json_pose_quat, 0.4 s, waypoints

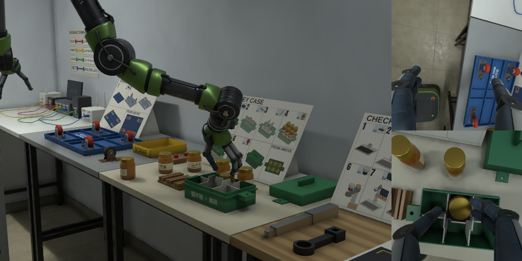R 484 -487 98, 33 3 -95, 18 -98 3, 53, tips 0 -36 146, 12 34 147, -12 34 147. L 301 690 249, 17 17 -97, 99 -2 17, 126, tips 0 75 145, 12 -74 147, -12 -74 147. Base. Camera -557 -1558 507, 64 74 -19, 76 -65 0
{"right": {"position": [0.484, -0.487, 0.098], "rotation": [0.001, 0.982, 0.093, 0.165], "gripper": 0.053, "thumb": [0.000, -0.036, 0.146], "index": [0.012, 0.034, 0.147], "middle": [-0.012, 0.034, 0.147]}, "left": {"position": [0.301, 0.690, 0.249], "rotation": [0.001, -0.704, -0.700, -0.122], "gripper": 0.126, "thumb": [0.000, 0.075, 0.145], "index": [0.012, -0.074, 0.147], "middle": [-0.012, -0.074, 0.147]}, "base": [0.000, 0.000, 0.000]}

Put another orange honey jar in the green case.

{"right": {"position": [0.497, -0.331, 0.120], "rotation": [0.005, 0.987, 0.032, 0.160], "gripper": 0.054, "thumb": [0.000, -0.035, 0.146], "middle": [-0.012, 0.035, 0.147]}, "left": {"position": [0.301, 0.691, 0.249]}}
